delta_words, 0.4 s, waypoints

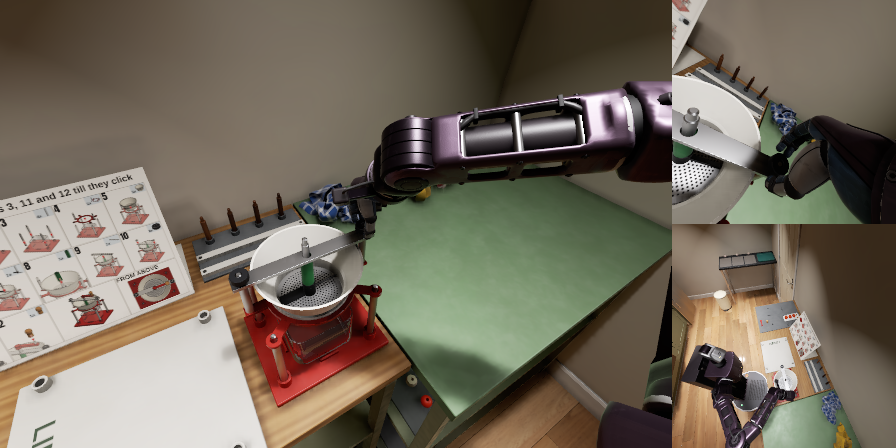R 45 336 386, 0 100 -1, -25 1 97, 32, tips 13 17 104, 20 61 106, 6 62 105, -9 34 54, -18 33 48. Base. Head -14 41. Camera 594, 0 66 75, 100 0 0

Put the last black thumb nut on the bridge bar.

R away 1 ccw 45 close 1t500501500i500500500m500500500r500500502l500500501 B500500500
